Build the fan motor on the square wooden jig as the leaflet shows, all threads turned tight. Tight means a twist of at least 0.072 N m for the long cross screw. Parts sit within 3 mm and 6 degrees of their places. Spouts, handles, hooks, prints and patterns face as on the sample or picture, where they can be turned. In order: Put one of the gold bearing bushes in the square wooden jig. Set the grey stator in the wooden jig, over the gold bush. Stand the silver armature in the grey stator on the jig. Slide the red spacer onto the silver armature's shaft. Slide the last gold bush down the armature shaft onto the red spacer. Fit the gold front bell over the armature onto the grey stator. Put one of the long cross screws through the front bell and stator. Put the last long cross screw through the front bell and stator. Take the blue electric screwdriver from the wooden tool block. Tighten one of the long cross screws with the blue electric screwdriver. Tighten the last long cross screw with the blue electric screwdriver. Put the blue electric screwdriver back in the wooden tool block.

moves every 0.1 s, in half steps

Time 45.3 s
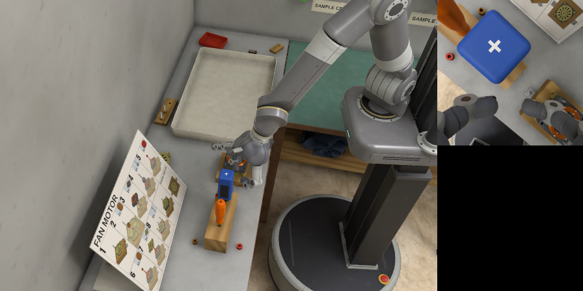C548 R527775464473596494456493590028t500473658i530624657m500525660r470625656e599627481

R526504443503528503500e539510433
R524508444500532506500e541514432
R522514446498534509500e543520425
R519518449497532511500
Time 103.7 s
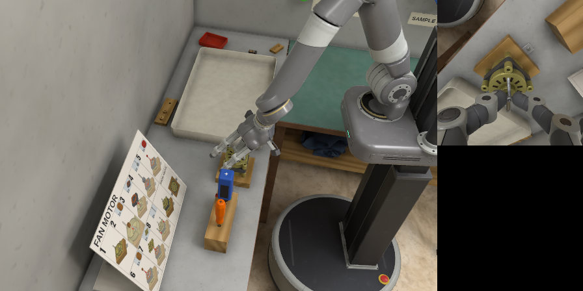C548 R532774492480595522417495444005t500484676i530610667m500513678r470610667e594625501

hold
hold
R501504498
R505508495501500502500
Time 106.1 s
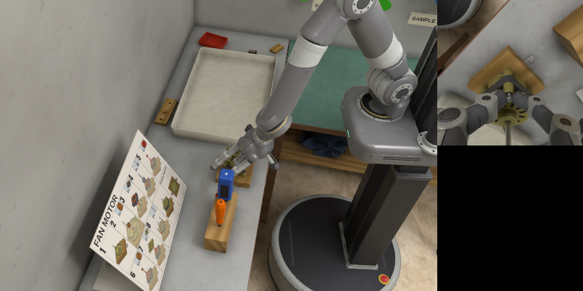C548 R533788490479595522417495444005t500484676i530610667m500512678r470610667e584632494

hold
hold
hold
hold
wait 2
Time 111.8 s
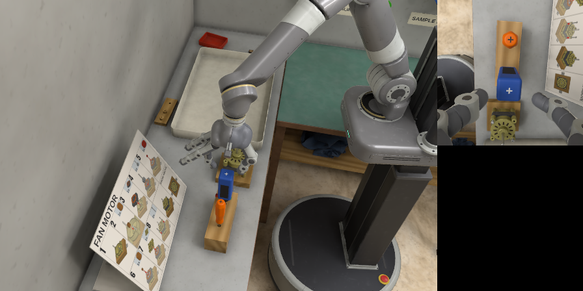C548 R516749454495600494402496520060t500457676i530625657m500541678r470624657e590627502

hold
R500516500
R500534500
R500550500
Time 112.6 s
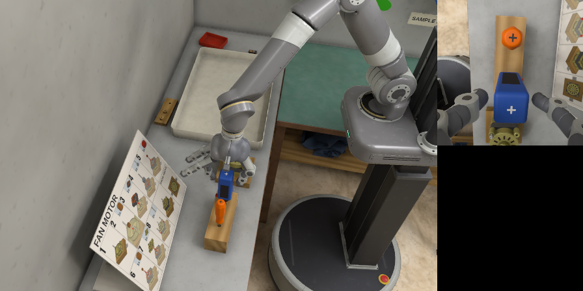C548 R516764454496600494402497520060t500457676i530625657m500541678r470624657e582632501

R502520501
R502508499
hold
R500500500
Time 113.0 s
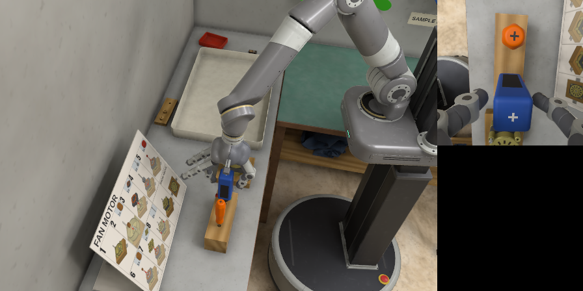C548 R516767454496600494402497520060t500457676i530625657m500541678r470624657e581633500

hold
Rt500505500m500496500
Rm500495500
R499500502t500506500m500495500
Rt500506500m500494500
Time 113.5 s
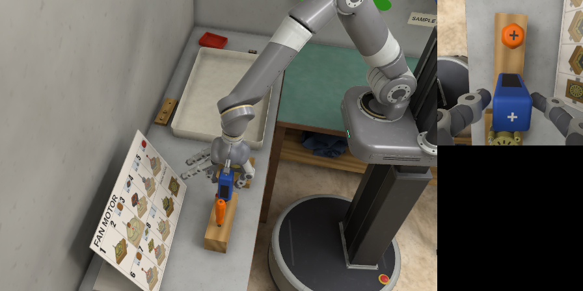C548 R516767455496600494402497520051t500462676i530625657m500536678r470624657e581633500

Rt500506500m500494500
Rt500506500m500494500
Rt500506500m500494500
Rt500506500m500494500
Rt500505498m500492498
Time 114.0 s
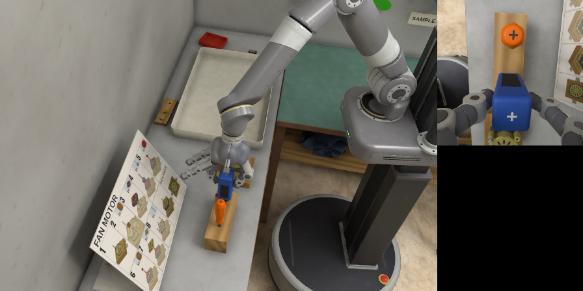C548 R516767455496600494402497520038t500468677i530625657m500530679r470624657e581633500

Rt500516494i500496504m500476491r500495505
Rt500526489i500493506m500461482r500493506
Rt500530488i500493506m500457479r500493506
Ri500492506m500456479r500492506
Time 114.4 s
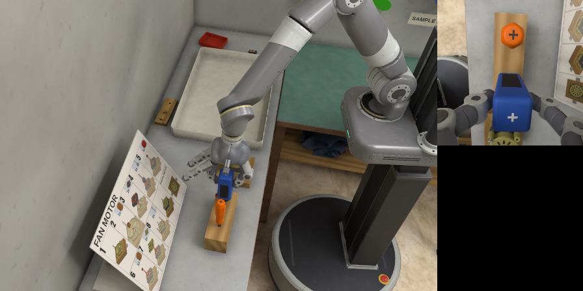C548 R516767455496600494402497520035t500470675i530618663m500529678r470618663e581633500

Ri500492506r500492506
Ri500492506r500492506
Ri500492505r500492505
Ri500492505r500492505
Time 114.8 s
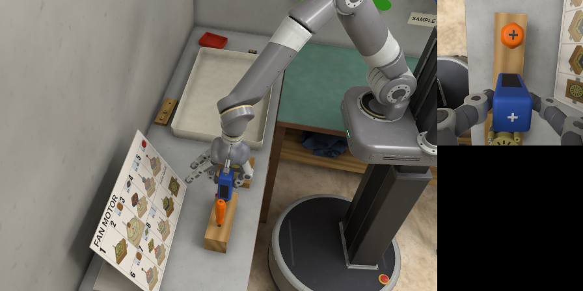C548 R516767455496600494402497520035t500470675i530608670m500529678r470608670e581633500

R500496500i500494504r500493504
Ri500493504r500493504
R500496500
Ri500498501r500495502
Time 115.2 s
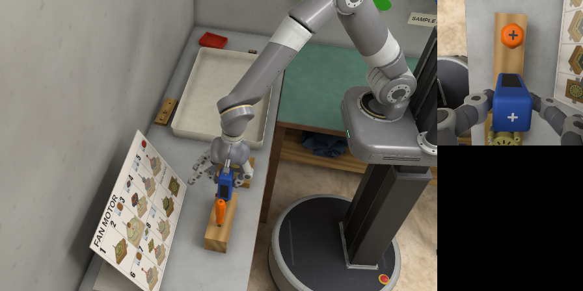C548 R516767455496600494402497520035t500470675i530601674m500529678r470600674e581633500

Ri500498501
Ri500498501r500497501
R501490502r500496502
R501478502
R502468499
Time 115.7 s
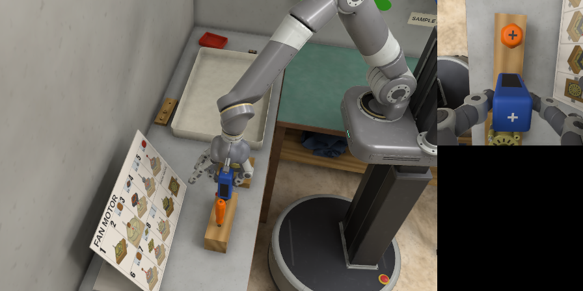C548 R516765455496600494402497520035t500470675i530599675m500529678r470595676e582632501

R500462500
R500462500
R501464502
R501466502
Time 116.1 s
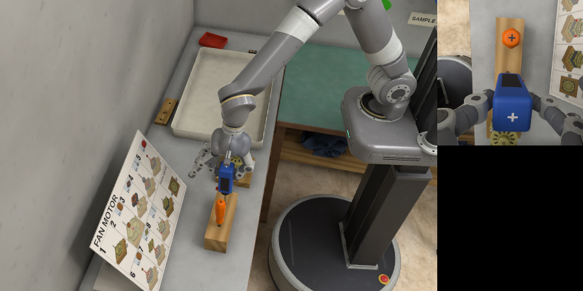C548 R516757455495600494402497520035t500470675i530599675m500529678r470594677e586629502

R500466500
R500464500
R500464500
R504462507500502500500
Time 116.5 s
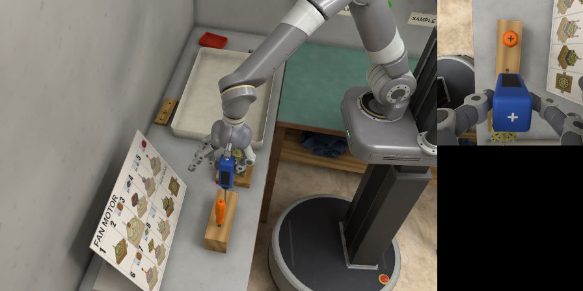C548 R516750455496600494402497520035t500470675i530599675m500529678r470594677e590627502

R510456520500504500500
R522452542500508500500
R533452566500512500500
R539458580500514500500
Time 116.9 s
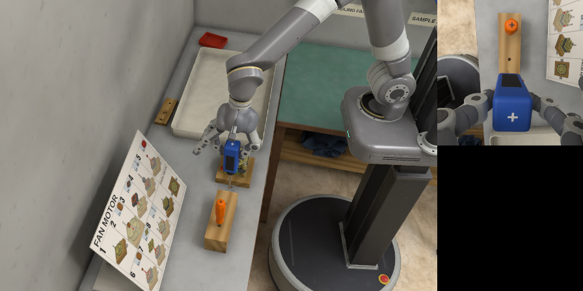C548 R520740464495600494404496526035t500470675i530599675m500529678r470594677e601621506

R541466588500516500500
R541476588500516500500
R541484588499516498500
R539496578501514498500
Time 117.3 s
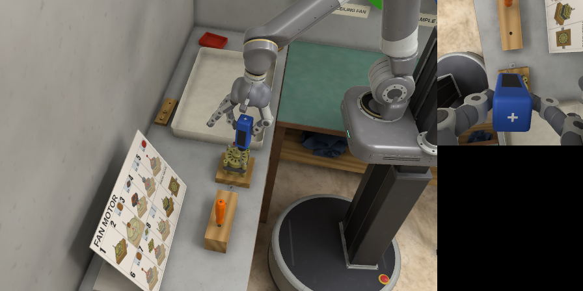C548 R530734483493600494408496538035t500470675i530599675m500529678r470594677e617616509

R530510564502510499500
R520520542502508499500
R510522520
R502518506
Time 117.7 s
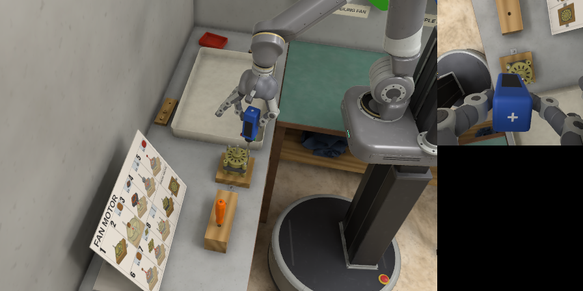C548 R535738493493600495410496544035t500470675i530599675m500529678r470594677e621615510

hold
R502500499500500500500
hold
hold
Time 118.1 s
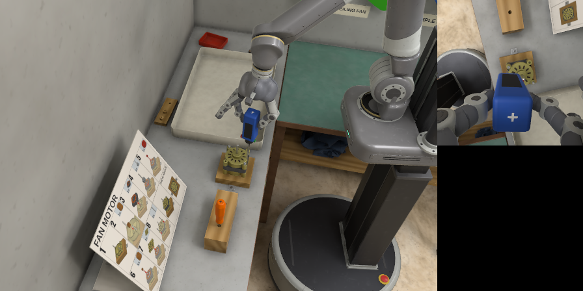C548 R535740493493600495410496543035t500470675i530599675m500529678r470594677e620615510

hold
hold
R500498500
R498500501
hold
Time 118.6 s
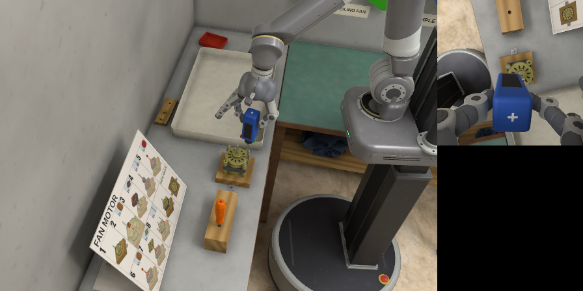C548 R534740493494600495410496543035t500470675i530599675m500529678r470594677e620615510

hold
hold
R499500496
R496504493
R496508493
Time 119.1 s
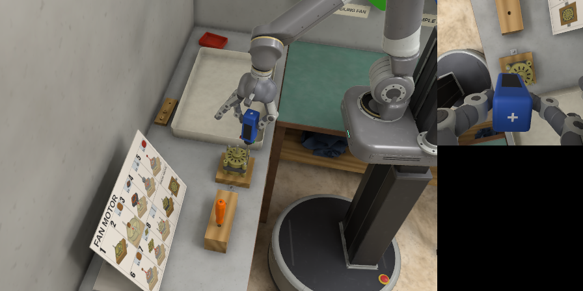C548 R534740492493600495410496544035t500470675i530599675m500529678r470594677e619616510

R496510495501500502500
R499510496
R499510498
R500510500
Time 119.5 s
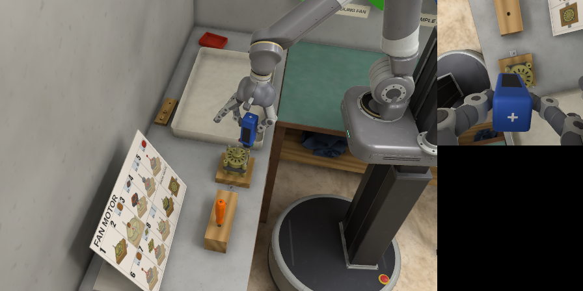C548 R533743491493600495410496544035t500470675i530599675m500529678r470594677e617616510

R501510502
R502508501
hold
R500508500
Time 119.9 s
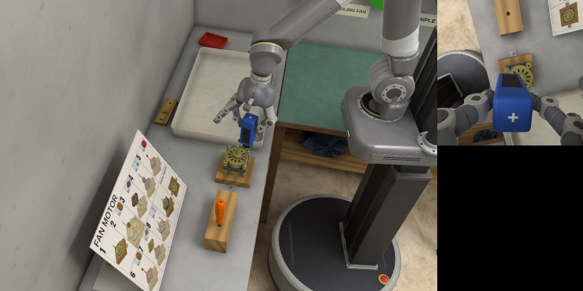C548 R533744492492600495410495544035t500471675i530599675m500529678r470594677e617616510

hold
hold
hold
hold
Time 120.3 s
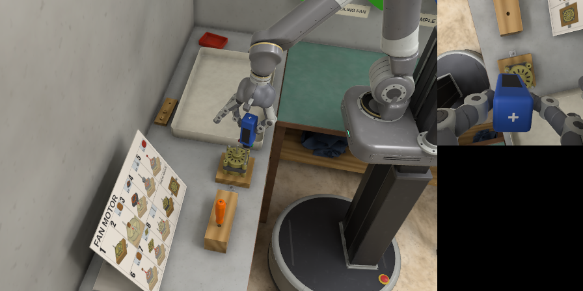C548 R533744492492600495410495544035t500471675i530599675m500529678r470594677e616616510

hold
R500508500
hold
R502508499
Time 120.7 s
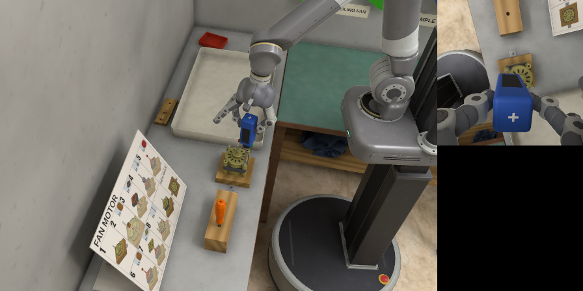C548 R533744492492600495410495544035t500471675i530599675m500529678r470594677e616616510

hold
hold
hold
hold
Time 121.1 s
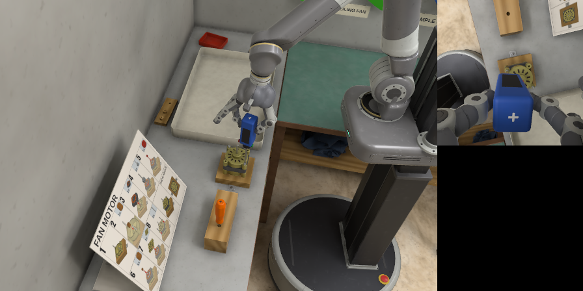C548 R533744491492600495410495544035t500471675i530599675m500529678r470594677e616616510

hold
hold
R501508502
hold
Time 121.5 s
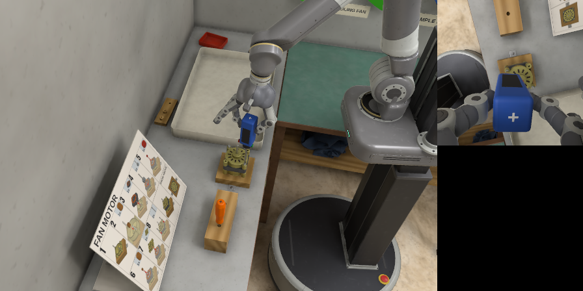C548 R533744492492600495410495543035t500471675i530599675m500529678r470594677e616616510

R502508499
hold
hold
R500510500
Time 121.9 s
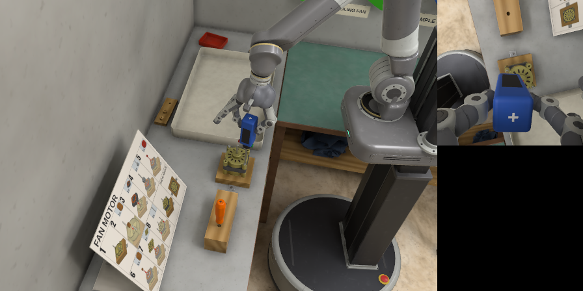C548 R533744491492600495410495544035t500471675i530599675m500529678r470594677e616616510

hold
hold
hold
hold
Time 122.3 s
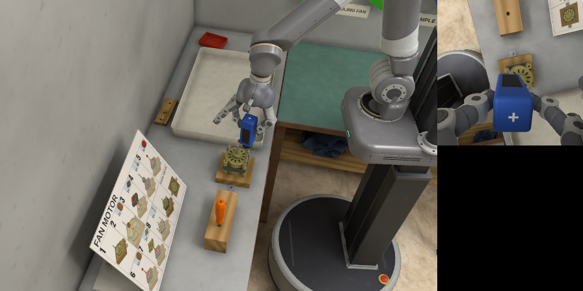C548 R533744491492600495410495544035t500471675i530599675m500529678r470594677e616616510

R502510501
hold
hold
R500510500
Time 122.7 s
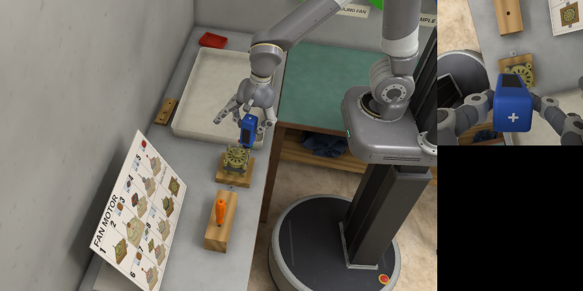C548 R533745492492600495410495544035t500471675i530599675m500529678r470594677e616616510

hold
hold
hold
hold
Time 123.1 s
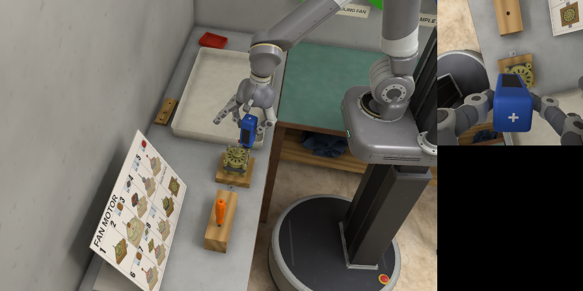C548 R533745492492600495410495544035t500471675i530599675m500529678r470594677e616616510

hold
hold
hold
hold
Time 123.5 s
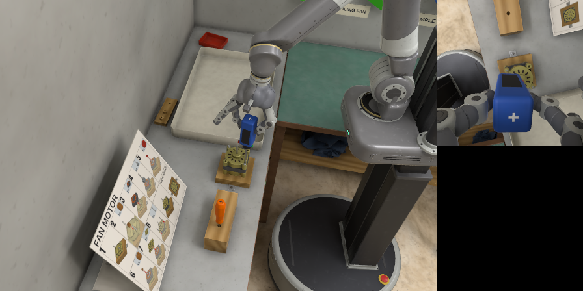C548 R533745492492600495410495543035t500471675i530599675m500529678r470594677e616616510

hold
hold
hold
hold
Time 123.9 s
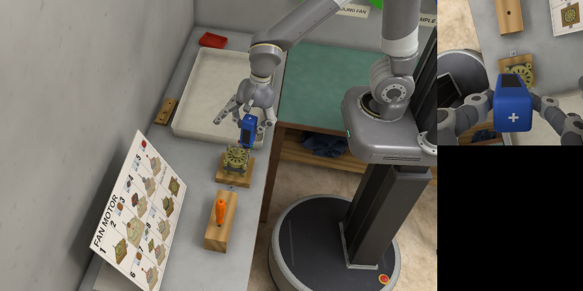C548 R533745492492600495409495542035t500471675i530599675m500529678r470594677e616616510

hold
hold
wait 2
R502502499
R502496499
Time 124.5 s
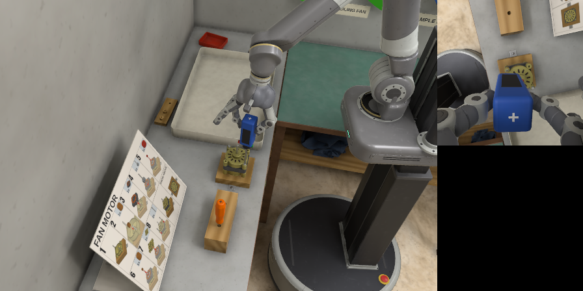C548 R533745492493600495409495542035t500471675i530599675m500529678r470594677e616616510

R502494499500496500500
R500492500500490500500
R500492500500494500500t500527490i500498500m500455478
hold
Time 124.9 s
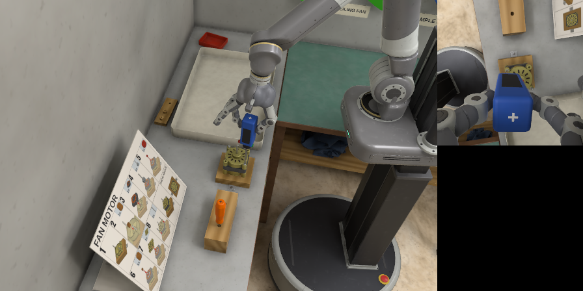C548 R533744492493600495407495537035t500471675i530597675m500529678r470594677e616616510

Ri500498501
Ri500498501
R500496500
R501486502
R501472504
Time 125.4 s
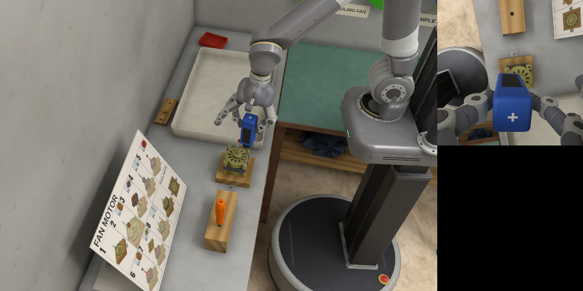C548 R533743492493600495407495538035t500470675i530595676m500529678r470594677e617616510

R503464510502502499500
R503464520501506498500
R499462542501510498500
R493460562503516497500
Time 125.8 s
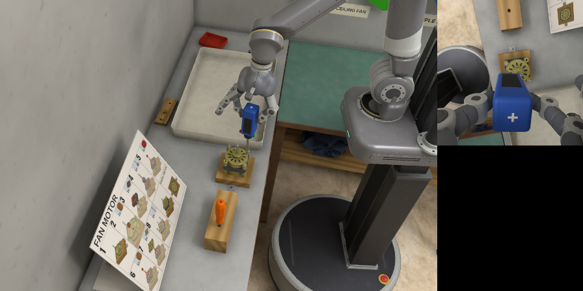C548 R534735497494600496409496541035t500470675i530595676m500529678r470594677e622615510

R474474570501522498500
R454494567500524500500
R448518550499520502500
R452534530499514502500
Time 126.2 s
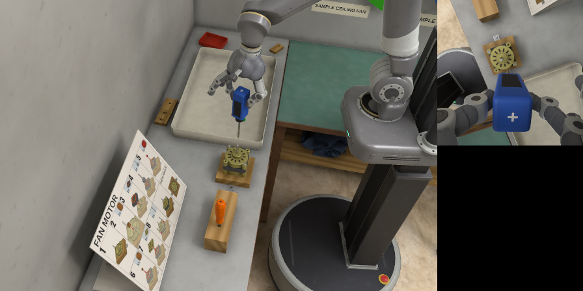C548 R525733511493600497417496556035t500470675i530595676m500529678r470594677e616616513

R473534514499508502500
R488528503
R498514501
R502502499501500502500
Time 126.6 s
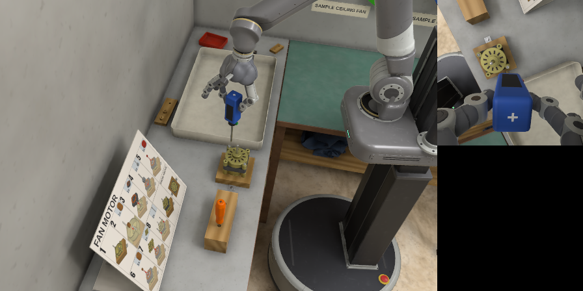C548 R521740513493600497419496559035t500470675i530595676m500529678r470594677e610618515

hold
hold
hold
hold
R497502497
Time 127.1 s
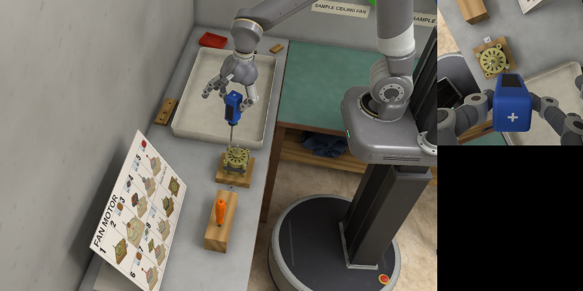C548 R521740513492600497419495559035t500470675i530595676m500529678r470594677e610618515

R496504493
R496508493
R496510495
R497510497
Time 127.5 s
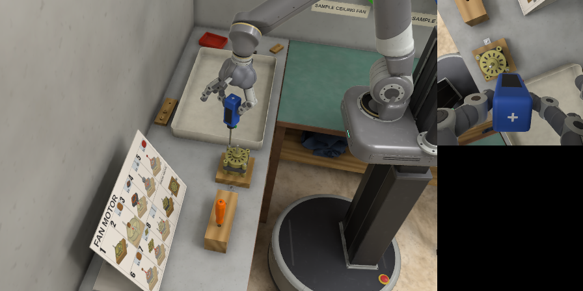C548 R520742511492600497419496559035t500470675i530595676m500529678r470594677e608618515

R498510499
R500510500
R502510501
hold
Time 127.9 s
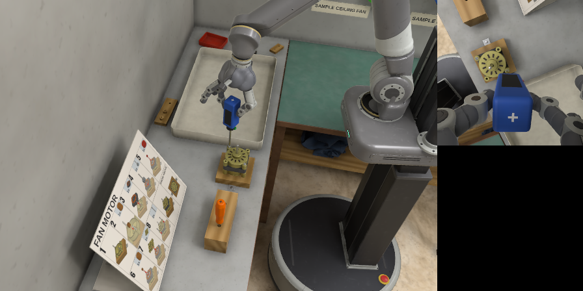C548 R520744511492600497419495559035t500470675i530595676m500529678r470594677e607619515

R500508500
R500508500
hold
hold
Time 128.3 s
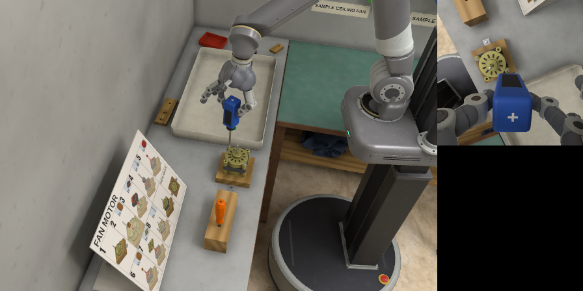C548 R520744511492600497419495559035t500470675i530595676m500529678r470594677e607619515

hold
hold
hold
hold
